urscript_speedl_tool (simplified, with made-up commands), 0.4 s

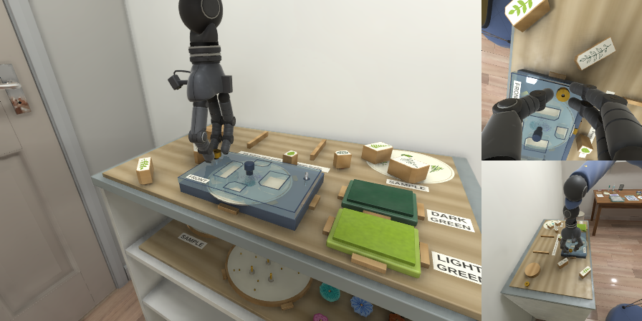R -68 202 496, -1 100 -1, 36 1 93, 27, tips 0 -26 176, 15 23 178, -15 23 178. Camera 276, -2 43 90, 100 5 0

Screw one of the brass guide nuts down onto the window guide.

speedl(in_tool([-0.006, 0.002, 0.000, 0.00, 0.01, -1.81]), a=5)
rq_move(201)
set_thumb([0.000, 0.000, 0.000])
set_index([0.000, 0.000, 0.000])
set_middle([0.000, -0.004, 0.000])
